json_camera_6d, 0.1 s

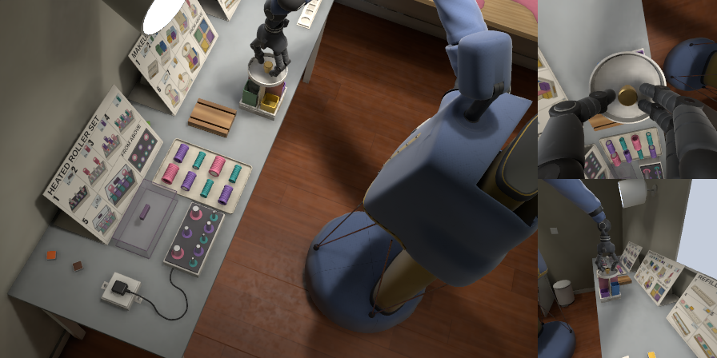R -2 -397 1846, -10 45 89, 78 59 -21, 38, tips 0 -31 177, 15 29 178, -15 30 179. Base. Camera 1680, 10 -45 -89
{"arm": {"position": [-0.002, -0.397, 1.846], "rotation": [0.623, -0.670, 0.404, 0.776, 0.593, -0.214], "gripper": 0.038, "thumb": [0.000, -0.031, 0.177], "index": [0.015, 0.029, 0.178], "middle": [-0.015, 0.030, 0.179]}, "base": [0.000, 0.000, 0.000]}

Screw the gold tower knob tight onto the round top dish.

{"arm": {"position": [-0.004, -0.398, 1.846], "rotation": [0.245, -0.856, 0.456, 0.965, 0.263, -0.026], "gripper": 0.038, "thumb": [0.000, -0.031, 0.177], "index": [0.015, 0.029, 0.178], "middle": [-0.015, 0.030, 0.178]}, "base": [0.000, 0.000, 0.000]}
